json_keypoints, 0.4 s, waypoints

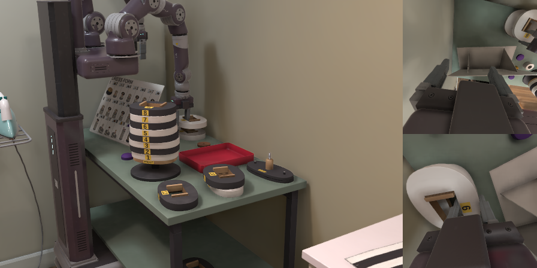R 380 -57 797, 1 10 -99, -100 9 0, 42. L 301 234 1079, -1 0 -100, 0 -100 0, 94. Base. Camera -610 -1939 1366, 48 83 -28, 86 -51 -1
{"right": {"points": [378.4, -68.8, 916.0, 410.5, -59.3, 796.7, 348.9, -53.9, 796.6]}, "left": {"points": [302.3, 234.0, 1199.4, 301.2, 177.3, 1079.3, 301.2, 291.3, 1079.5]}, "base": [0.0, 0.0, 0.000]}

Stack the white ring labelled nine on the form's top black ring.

{"right": {"points": [365.9, -194.2, 993.6, 391.0, -179.8, 874.2, 339.0, -183.7, 874.2]}, "left": {"points": [302.2, 232.5, 1199.8, 301.2, 175.9, 1079.6, 301.2, 289.9, 1080.0]}, "base": [0.0, -0.1, 0.000]}
